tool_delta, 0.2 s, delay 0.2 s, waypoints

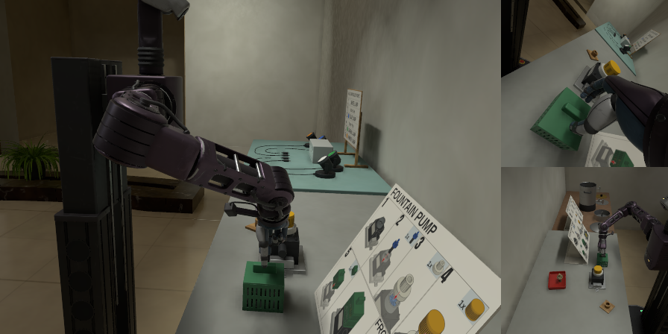R 41 370 774, 0 100 0, 7 0 100, 47, tips 12 10 105, 20 70 106, 5 69 106, -8 34 56, -18 33 50. Base. Camera 473, 1 23 97, 100 -3 0

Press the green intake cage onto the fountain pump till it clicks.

R500500525500499500484t500509500i500490500m500491500r500500500l500500500 B501500500
